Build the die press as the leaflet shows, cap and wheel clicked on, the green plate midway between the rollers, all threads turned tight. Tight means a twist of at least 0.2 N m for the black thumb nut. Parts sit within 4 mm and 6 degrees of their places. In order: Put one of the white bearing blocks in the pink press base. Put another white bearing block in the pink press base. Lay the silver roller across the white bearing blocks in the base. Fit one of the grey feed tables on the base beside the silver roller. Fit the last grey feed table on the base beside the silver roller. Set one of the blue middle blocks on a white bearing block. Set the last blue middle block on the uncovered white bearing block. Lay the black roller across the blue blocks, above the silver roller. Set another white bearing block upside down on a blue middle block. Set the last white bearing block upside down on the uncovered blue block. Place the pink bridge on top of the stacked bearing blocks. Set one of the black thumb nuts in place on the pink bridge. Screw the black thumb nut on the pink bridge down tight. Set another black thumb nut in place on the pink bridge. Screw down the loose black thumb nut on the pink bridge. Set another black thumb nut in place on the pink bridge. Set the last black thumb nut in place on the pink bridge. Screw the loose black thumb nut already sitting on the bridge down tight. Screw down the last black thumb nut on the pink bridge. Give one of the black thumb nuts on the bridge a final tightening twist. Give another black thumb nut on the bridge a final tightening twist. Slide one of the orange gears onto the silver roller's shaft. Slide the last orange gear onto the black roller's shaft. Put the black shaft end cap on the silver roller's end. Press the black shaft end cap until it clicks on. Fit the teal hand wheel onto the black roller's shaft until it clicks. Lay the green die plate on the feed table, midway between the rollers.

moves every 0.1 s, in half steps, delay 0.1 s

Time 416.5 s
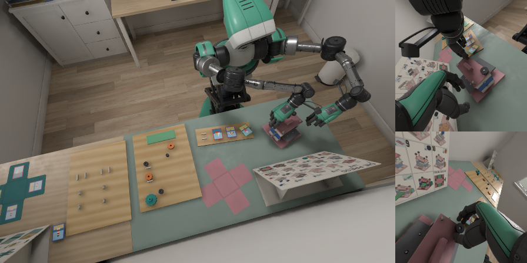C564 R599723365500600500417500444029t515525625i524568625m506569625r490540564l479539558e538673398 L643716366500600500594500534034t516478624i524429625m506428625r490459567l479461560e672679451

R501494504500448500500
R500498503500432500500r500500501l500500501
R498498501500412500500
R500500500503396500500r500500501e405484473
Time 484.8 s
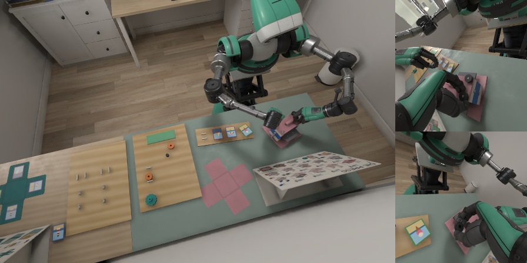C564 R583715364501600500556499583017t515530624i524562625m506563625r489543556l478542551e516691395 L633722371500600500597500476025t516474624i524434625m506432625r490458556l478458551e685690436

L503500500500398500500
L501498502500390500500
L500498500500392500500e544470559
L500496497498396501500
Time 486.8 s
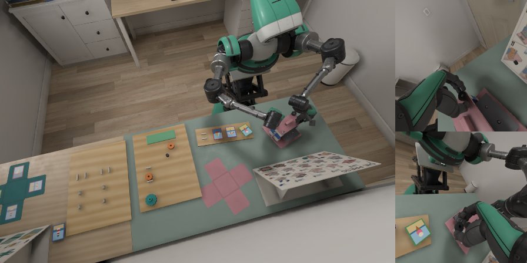C564 R583715364501600501556499583017t515530624i524562625m506563625r489543556l478542551e516691395 L633723370500600500405500468025t515475624i524435625m506434625r490460566l479461559e657665430

L501496502501588502500t505461483i498518494m499519492l501500497e551470532
L501496502500606500500t503467485i498515495m499516493r500500497l501499497
L503496500499610498500t503465484i498515495m500518492r500500497
L504496499500610500500t501469486i498513495m500516493l501500498
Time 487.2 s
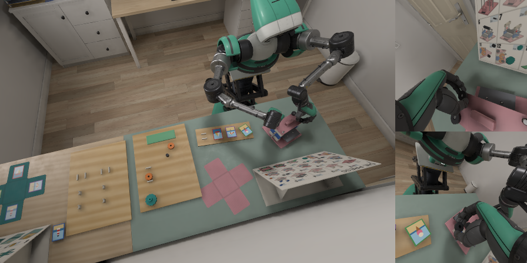C564 R583715364501600500556499583017t515530624i524562625m506563625r489543556l478542551e516690396 L633723371500600500405500531015t517468623i524438624m505437624r490460562l479460556e666661436

L504496499500610500500t500473489i498511496m500513495r500500497l500500498
L503496498500610500500t499478492i498507498m500510496l500500498
L503496498500610500500t499483495i498504499m500507498r500499497l500500498e584530557
L504496499498610501500t498487496i499502499m500505498r500499497l500499498
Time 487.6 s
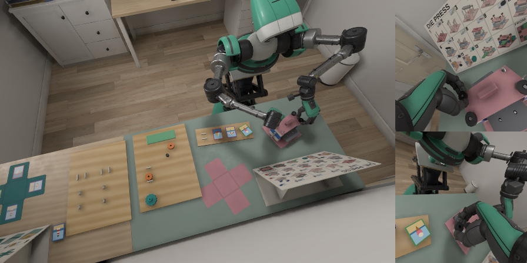C564 R583715364501600500556499583017t515530624i524562625m506563625r489543556l478542551e516690396 L633723371500600501457499590016t517469624i524439624m506437625r490460559l479460554e685663446

L504496499498610501500t497490497i499501499m500504498l500499498
L505498496498606501500t497493498i500501500m500503499r500499498e548550532
L505498496498600501500t496492498l500499499
L503496498498596501500t497486496i499505499m500506498r499498499
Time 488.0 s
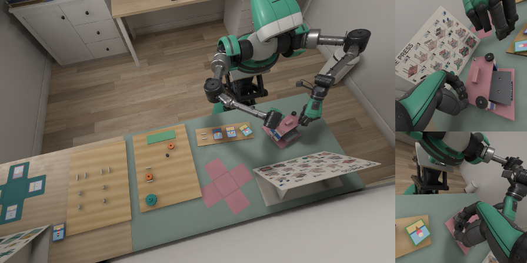C564 R583715364501600500556499583017t515530624i524562625m506563625r489543556l478542551e516690396 L633723371500600501534499594018t517470624i524437625m506437625r490459556l478459552e698673455

L503498498501596502500t497485495i499506498m500507497e506568478
L503498498501598502500i499507498m500508497
L502498499501604502500t497487496i499506498
L499498498500608503500
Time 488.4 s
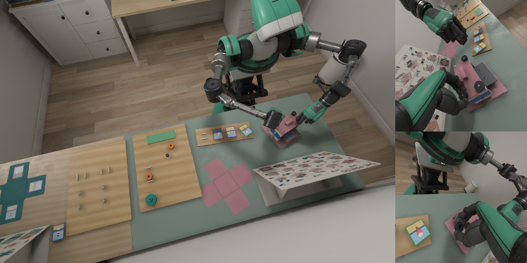C564 R583715364501600500556499583017t515530624i524562625m506563625r489543556l478542551e516690396 L633723371501600500587499548017t516469624i524437625m506437625r490457556l478458551e699685451

L499498498502612503500
L498498501501596502500t498493498i499503499m500505498e434508437
L498498501501556502500t500499500i500501500m500501500
L498498501501522502500t501500500i500499500m500499500
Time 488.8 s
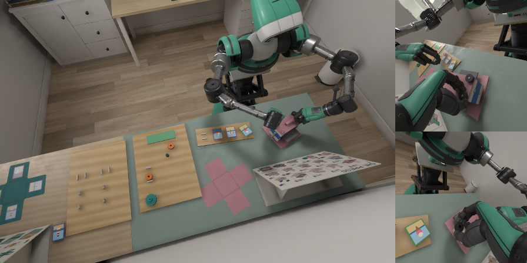C564 R583715364501600500556499583017t515530624i524562625m506563625r489543556l478542551e516690396 L633723371500600500598500479018t515470624i524437625m506437625r490457556l478458551e688690438

Lt500501500i500498500m500498500
Li500497500m500497500
Lt499502499i500497500m500497500
Lm500497500
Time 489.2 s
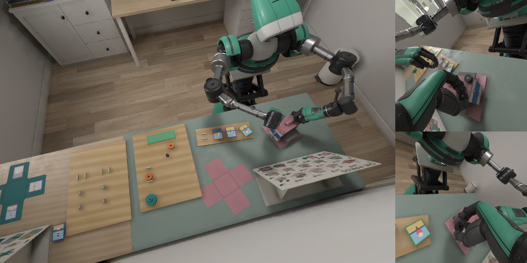C564 R583715364501600500556499583017t515530624i524562625m506563625r489543556l478542551e516690396 L633723371500600500597500474023t516472624i524435625m506434625r490457556l478458551e685690436

hold
Rt503517495i499494498m499491495 Li500499500
Lr500501502l500501501
Lt500501501r501503503l500501504
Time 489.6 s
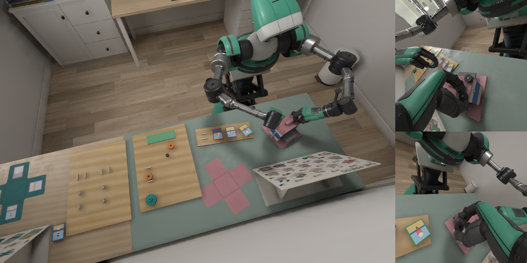C564 R583715364501600500556499583017t516530624i524563625m506563624r489543556l478542551e516690396 L633723371500600500597500474026t516473624i524433625m506432625r490457556l478458551e685690436

L500498500499486498500i500499501r500501505l500501503
Rt500517495i499493498m500492497 L502498499499446498500m501500500r500501503l501501505
L502498499500414500500i500499500r500500502e563490558
L502500499500402500500r500500502l500500503
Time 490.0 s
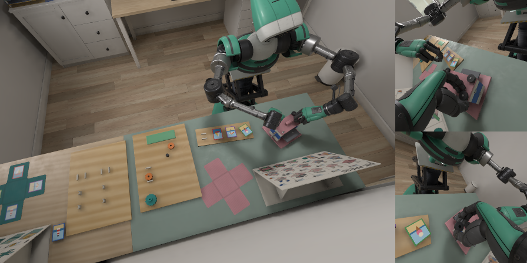C564 R583715364501600501556499583017t517531624i524563625m506563624r489543556l478542551e516690396 L633722371501600500600499500027t515474624i524432626m506432625r490459561l478460556e689690439

L500498500498400501500r500500502l500500502
L500496500497400500500r500500502e536464555
L498498501498400501500r500500502
L498496501498400501500r500500502l501500501
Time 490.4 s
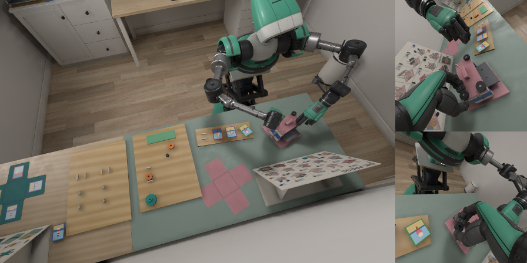C564 R583715364501600500556499583017t516531624i524563625m506563624r489543556l478542551e516691395 L633723371501600500574499567028t515474625i524431625m507432625r490459563l478460558e700685451

L500498500500400500500r500500502
L499498498500400500500r500500502e477450492
L499500498500398500500l500501501
L500498500499398498500
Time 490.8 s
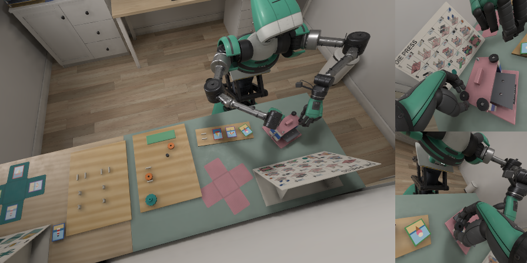C564 R583715364501600501556499583017t516531624i524563625m506563624r489543556l478542551e516691396 L633723371499600501509500600028t515474625i524431625m507432625r490459565l479460559e699675454

L498498501499398498500t500495500i500504500m500505500e440464452
Rt499517495 L499500498500398500500t500499500
L499500498500416500500i500504500m500505500e433476453
L497500500502456499500i500505500m500505500
